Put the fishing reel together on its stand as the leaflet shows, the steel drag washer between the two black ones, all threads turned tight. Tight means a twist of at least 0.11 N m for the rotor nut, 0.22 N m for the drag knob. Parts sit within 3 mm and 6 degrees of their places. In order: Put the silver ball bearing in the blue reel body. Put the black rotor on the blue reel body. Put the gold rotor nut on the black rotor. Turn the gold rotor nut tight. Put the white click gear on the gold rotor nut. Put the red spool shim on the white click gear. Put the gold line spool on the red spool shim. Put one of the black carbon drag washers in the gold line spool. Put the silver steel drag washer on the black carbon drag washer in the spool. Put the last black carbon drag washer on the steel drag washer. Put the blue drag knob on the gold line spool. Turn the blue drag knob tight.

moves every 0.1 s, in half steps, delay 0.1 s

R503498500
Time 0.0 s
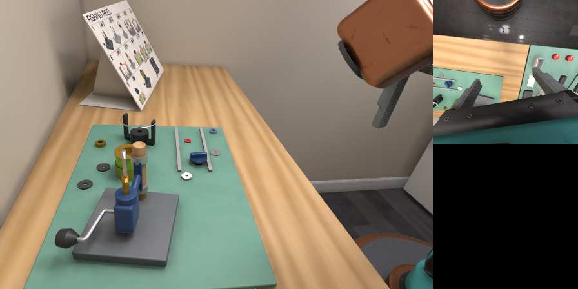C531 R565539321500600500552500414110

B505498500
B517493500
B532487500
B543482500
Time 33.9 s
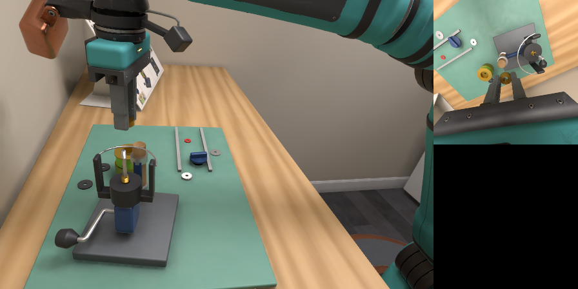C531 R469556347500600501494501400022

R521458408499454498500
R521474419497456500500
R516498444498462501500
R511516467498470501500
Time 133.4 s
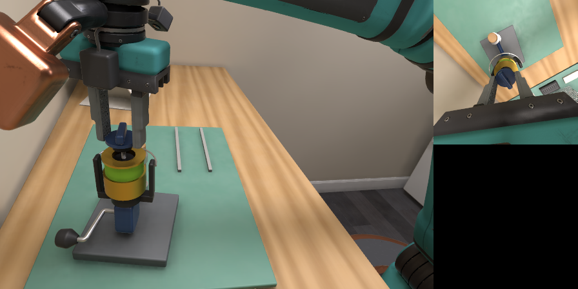C531 R473553330500600500598500480038

R504506499
hold
hold
R503498500
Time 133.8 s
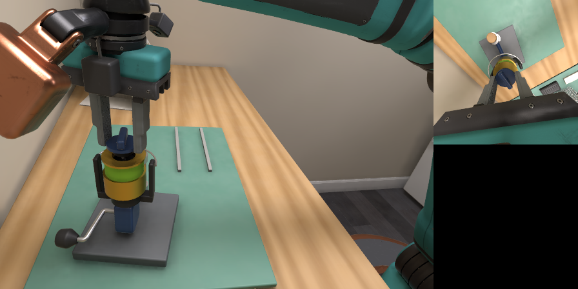C531 R473555330500600500598500480038

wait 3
R502502499500498500490
R502506499
R503508500
R504508499500508500500
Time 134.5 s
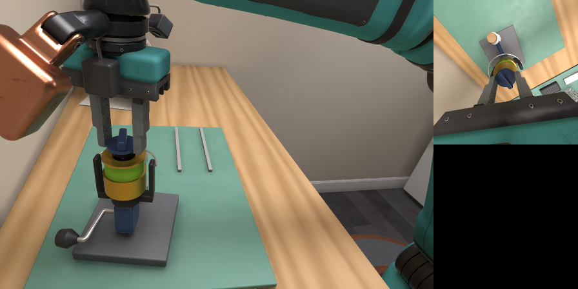C531 R473555330500600500598500481038

R504504499498546501500
R502502499498590501500
R502500499498624501500
R502500499500638500500
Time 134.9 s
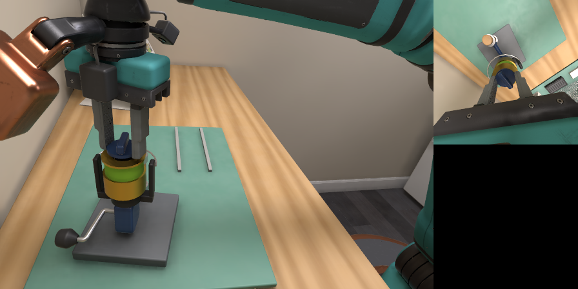C531 R473556330500600500588500453038

R502500499500642500500
R503498500500644500500
R503498500500644500500
R503498500500644500500
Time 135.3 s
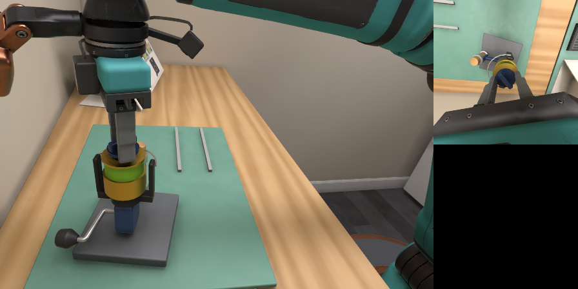C531 R473556330500600500537500407038

R503498500500642500500
R503498500501642502500
R503498500501642502500
R502498499500642500500
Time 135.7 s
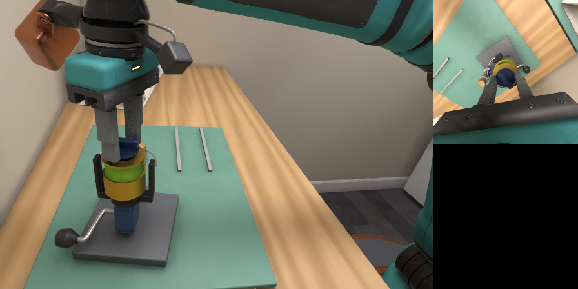C531 R473557330500600500457500410038

R502498499500642500500
R502498499500642500500
R502498499500642500500
R502498499500642500500
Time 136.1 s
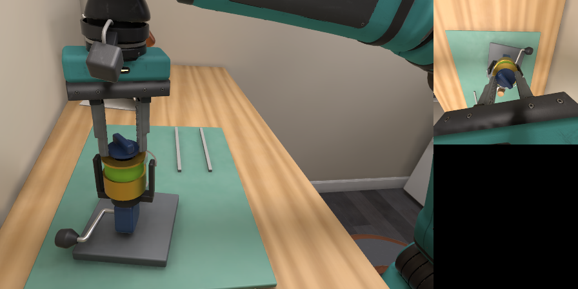C531 R473557330500600500405500470038

R502498499500642500500
R502498499500642500500
R502498499500644500500
R502498499500636500500
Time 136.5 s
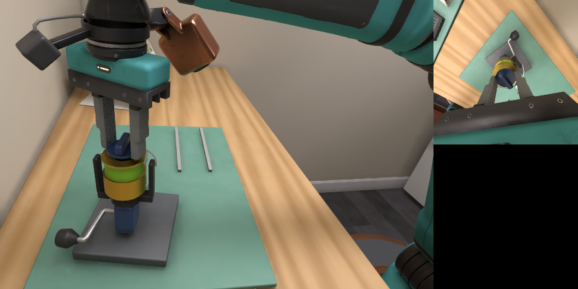C531 R473557330500600500418500558038

R502498499500598500500
hold
hold
hold
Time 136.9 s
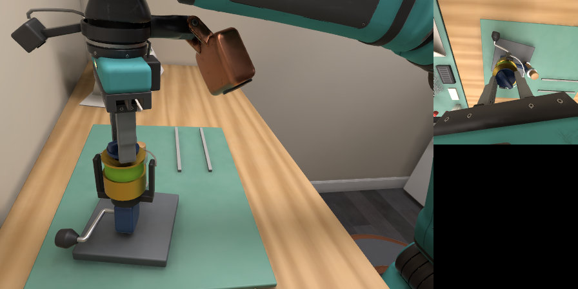C531 R473557330500600500459500591038

hold
R502498499500500500512
hold
hold
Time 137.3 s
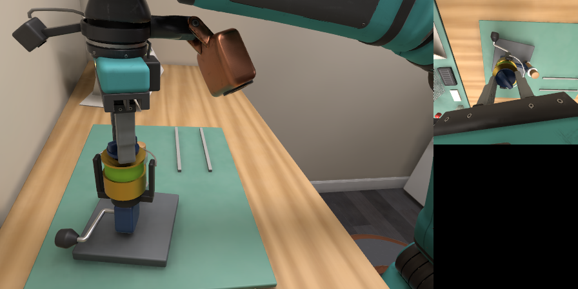C531 R473557330500600500459500591050

hold
R504496499500492500500
R504496499500454500500
R503496500500408500500
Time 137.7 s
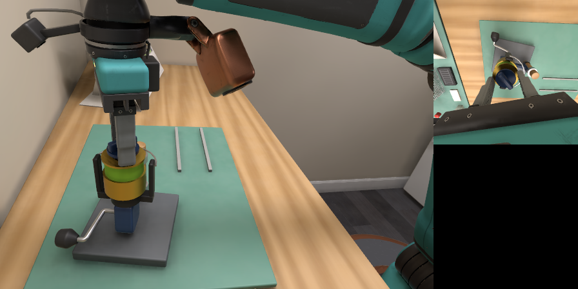C531 R473557330500600500454500589050

R503496500501372502500
R503496500501358502500
R504498499501354502500
R504498499500354500500
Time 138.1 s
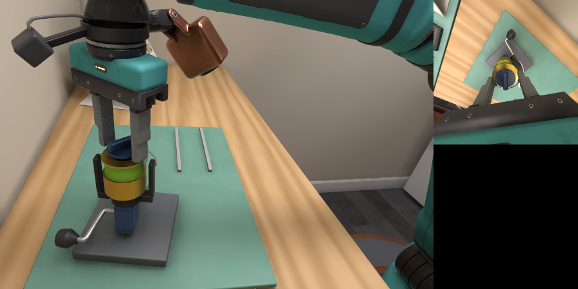C531 R473557330500600500409500543050

R502498499500354500500
R502496499500356500500
R502496499501356502500
R504496499501354502500
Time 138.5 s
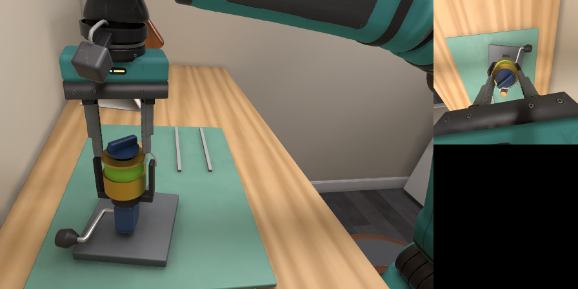C531 R473557330501600500408501461050

R504496499500354503500
R503498500498354501500
R503498500500356500500
R503498500500354500500
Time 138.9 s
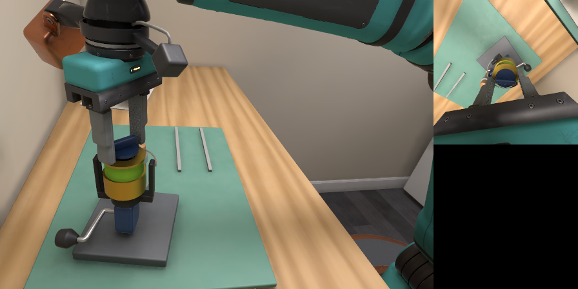C531 R473557330500600500467500405050

R504496499500354500500
R503496500498354501500
R503496500498356501500
R502498499500356500500
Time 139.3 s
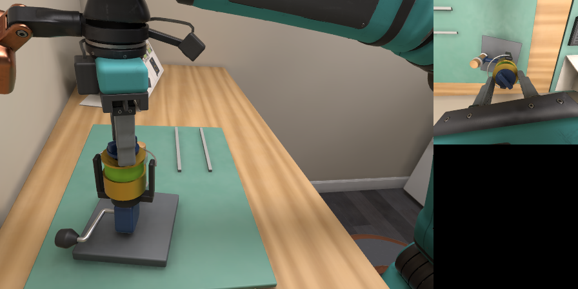C531 R473557330500600500549500413050

R502496499500354500500
R502496499500354500500
R503496500500354500500
R503496500500356500500
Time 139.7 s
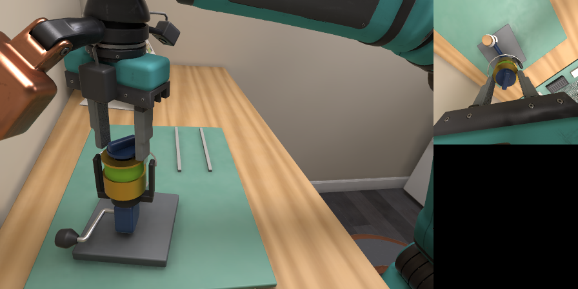C531 R473557330500600500597500478050

R504498499500356500500
R504498499500354500500
R503498500502354499500
R503496500502354499500
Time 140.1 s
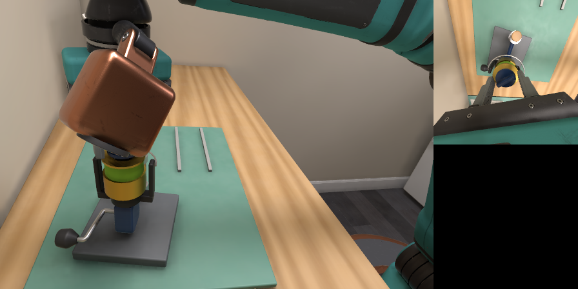C531 R473557330499600500582501557050

R502496499502356499500
R502496499502362499500
R502496499502402499500
R503498500500446500500
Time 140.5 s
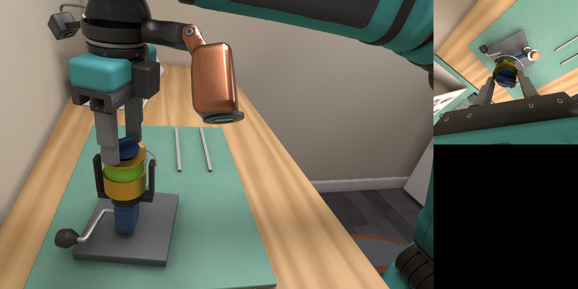C531 R473556330500600500514500599050

hold
R504498499
hold
hold
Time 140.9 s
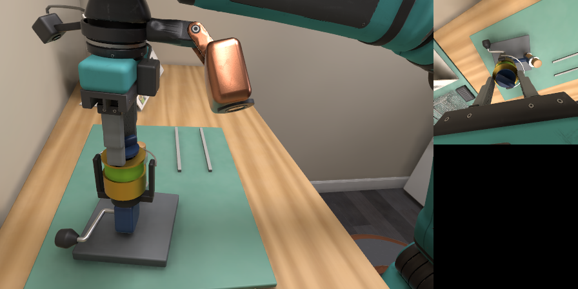C531 R473557330500600500500500600050

R503496500502500499479
R503496500
R503496500500500500500
hold
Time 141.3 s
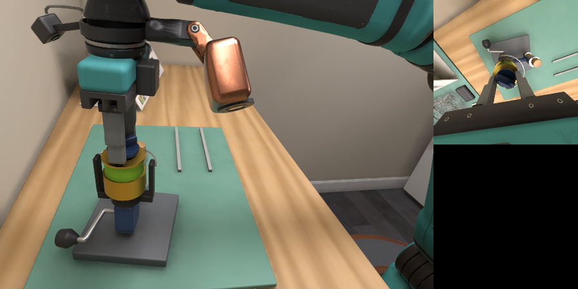C531 R473557330500600500500500600041

R502498499500526500500
R502498499500570500500
R502498499500612500500
R502498499500636500500
R502498499500644500500
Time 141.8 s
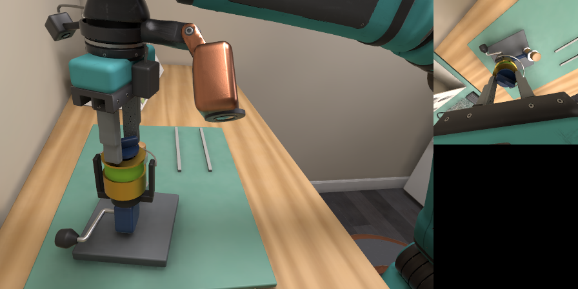C531 R473557330500600500530500595041

R502498499500646500500
R502498499501646502500
R502498499501646502500
R502498499500646500500
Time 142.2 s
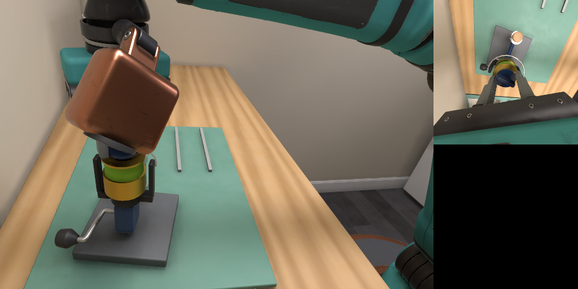C531 R473557330500600500594500533041

R502498499500646500500
R502498499500646500500
R502498499500646500500
R502498499500646500500
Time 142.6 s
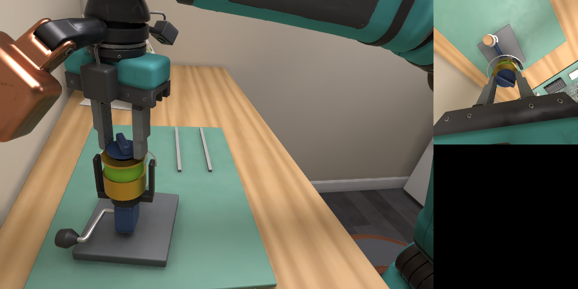C531 R473557330500600500592500461041

R502498499500646500500
R502498499500646500500
R502498499501646502500
R502498499501646502500
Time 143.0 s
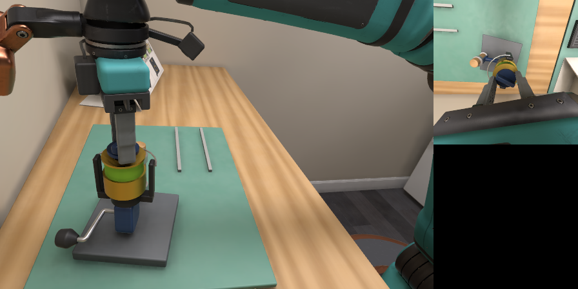C531 R473557330500600500533500406041

R502498499501646502500
R502498499501646502500
R502498499501646502500
R502498499501646502500
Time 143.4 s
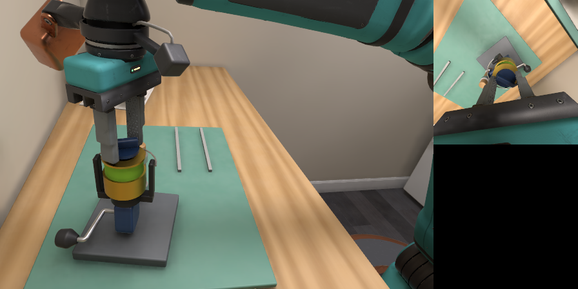C531 R473557330500600500452500412041

R502498499500646500500
R502498499500646500500
R503498500500644500500
R503498500500644500500
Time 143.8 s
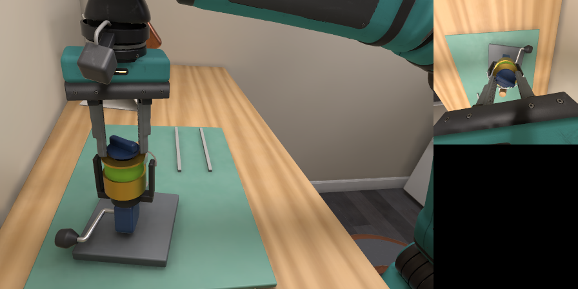C531 R473557330500600500401500488041

R503498500500646500500
R503498500500646500500
R503498500500646500500
R503498500500620500500
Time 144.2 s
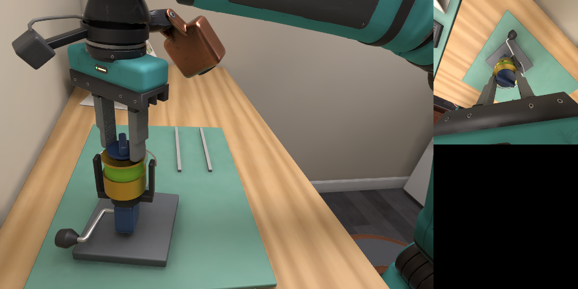C531 R473557330500600500418500557041

R503498500500576500500
hold
hold
hold
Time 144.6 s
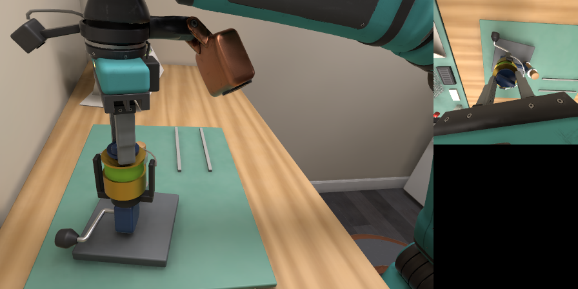C531 R473557330500600500459500591041

hold
R504498499500500500510
R504498499500500500509
hold
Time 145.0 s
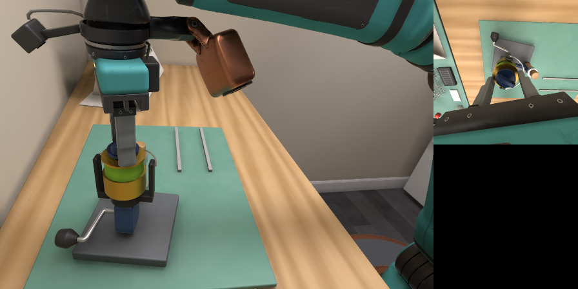C531 R473557330500600500459500591050

R502496499
R502496499500492500500
R502496499500454500500
R503496500500408500500
R504496499500374500500
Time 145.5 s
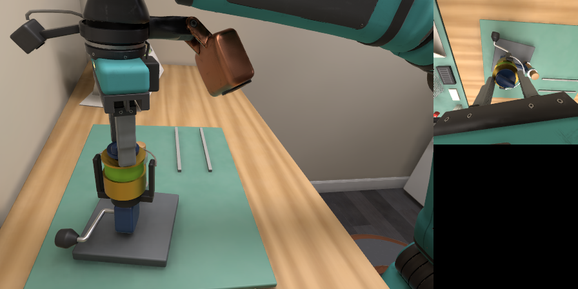C531 R473557330500600500454500589050

R503498500501358502500
R503498497501356502500
R504498499501354502500
R504496499500354500500
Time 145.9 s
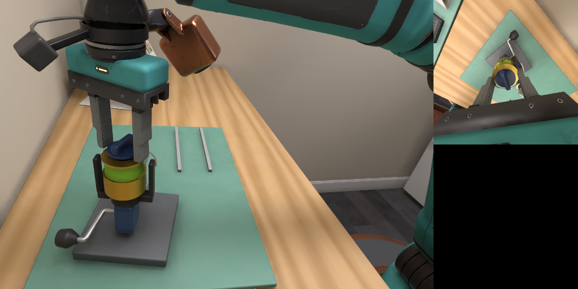C531 R473557330500600500406500533050

R503496500500354500500
R503496500500354500500
R502498499498356501500
R504498499498356501500
